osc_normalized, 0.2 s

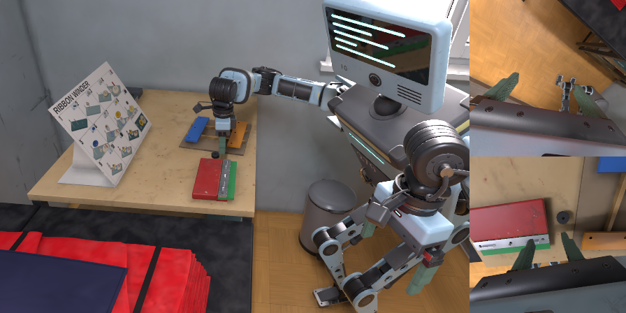R 550 -270 78, 0 0 -100, -25 -97 0, 52. L 443 402 255, 0 0 -100, 0 -100 0, 110. Base. Camera 819 681 698, -26 -79 -56, -96 29 4

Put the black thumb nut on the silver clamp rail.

[0.006, -0.036, 0.005, 0.003, -0.001, 0.392, 0.05, 0.000, 0.000, 0.000, 0.000, 0.000, 0.000, -1.00, 0.000, 0.000, 0.000]
